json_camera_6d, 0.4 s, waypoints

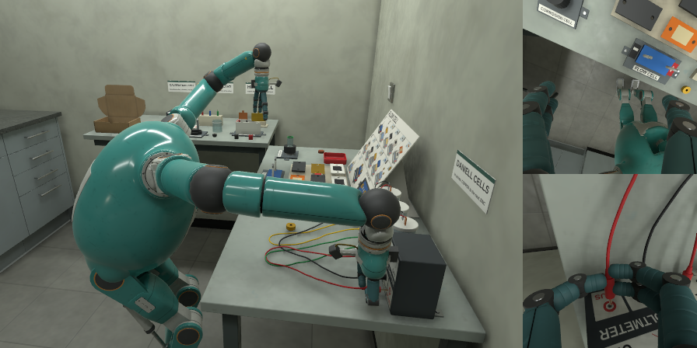R 227 248 749, 10 80 59, 12 -60 79, 3, tips 0 -12 128, 12 6 129, -12 10 130. L 0 -252 1440, -1 93 37, 22 36 -91, 126, tips 0 75 145, 12 -74 147, -12 -74 147. Base. Camera 535, 0 -93 -37
{"right": {"position": [0.227, 0.248, 0.749], "rotation": [-0.988, 0.010, 0.155, 0.118, -0.599, 0.792], "gripper": 0.003, "thumb": [0.000, -0.012, 0.128], "index": [0.012, 0.006, 0.129], "middle": [-0.012, 0.010, 0.130]}, "left": {"position": [0.000, -0.252, 1.440], "rotation": [0.976, -0.071, 0.207, 0.219, 0.361, -0.906], "gripper": 0.126, "thumb": [0.000, 0.075, 0.145], "index": [0.012, -0.074, 0.147], "middle": [-0.012, -0.074, 0.147]}, "base": [0.000, 0.000, 0.000]}

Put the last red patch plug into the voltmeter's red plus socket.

{"right": {"position": [0.235, 0.252, 0.750], "rotation": [-0.985, -0.011, 0.173, 0.145, -0.599, 0.788], "gripper": 0.000, "thumb": [0.000, 0.008, 0.113], "index": [0.012, -0.010, 0.118], "middle": [-0.012, -0.009, 0.118]}, "left": {"position": [0.000, -0.253, 1.440], "rotation": [0.976, -0.076, 0.205, 0.219, 0.358, -0.908], "gripper": 0.126, "thumb": [0.000, 0.075, 0.145], "index": [0.012, -0.074, 0.147], "middle": [-0.012, -0.074, 0.147]}, "base": [0.000, 0.000, 0.000]}
